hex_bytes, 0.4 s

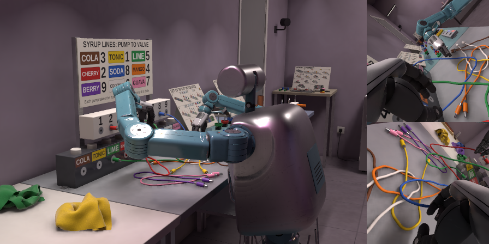R 72 450 1963, -8 100 2, -56 -3 -83, 10, tips 18 28 107, 18 64 108, 6 43 74. L -150 327 1707, 5 94 32, -44 31 -84, 25, tips 15 -27 124, 24 -67 126, 7 -67 125. Base. Camera 520, 0 18 98, 100 0 0

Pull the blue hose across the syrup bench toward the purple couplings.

80182788F8078007BAE8980E85C8018037F480C8007FF80DABB533A887117F680CBC9800800800800800800800800800800800800
